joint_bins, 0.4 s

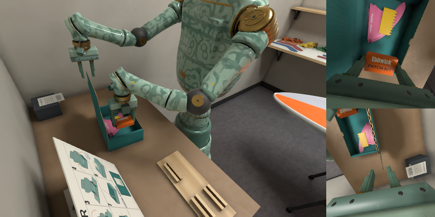R joints 60 -6 -14 55 67 -142 -23, 588 -119 1025, 1 4 -100, 100 10 1, 34. L joints 46 14 -54 79 80 -118 2, 483 103 892, 2 1 -100, -100 -9 -2, 78. Torso joints 423. Base. Camera 585 665 1422, -36 -69 -62, -91 40 8

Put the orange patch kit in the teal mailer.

128 128 128 128 128 128 128 79 124 124 126 113 112 148 111 172 128 128 128 128
